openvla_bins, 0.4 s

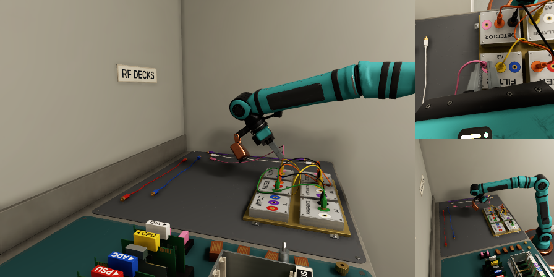R 265 61 973, 60 80 6, -16 20 -97, 12. Base. Camera 342, -1 -98 -19

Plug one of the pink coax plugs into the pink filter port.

129 147 132 128 128 128 1 128 128 128
